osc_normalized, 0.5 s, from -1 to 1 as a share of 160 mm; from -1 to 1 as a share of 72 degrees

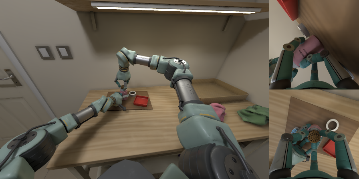R 602 -364 123, 28 -7 -96, -72 -67 -16, 35, tips 0 -26 147, 22 13 146, -22 13 146. L 597 -352 33, 45 -79 -42, -20 37 -91, 55, tips 0 -28 100, 34 -18 153, -35 -18 153. Base. Head -39 31. Camera 95 -60 455, 66 -54 -52, -63 -77 0

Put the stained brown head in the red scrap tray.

[-0.192, -0.121, 0.120, 0.000, 0.001, 0.028, 0.73, 0.000, 0.019, -0.002, -0.016, -0.012, -0.008, 0.018, -0.012, -0.009, 0.000, 0.000, 0.000, 0.000, 0.000, 0.000, 0.45, 0.000, 0.000, 0.000, 0.000, 0.000, 0.000, 0.000, 0.000, 0.000, 0.000, 0.000, 0.000, 0.000, 0.000]
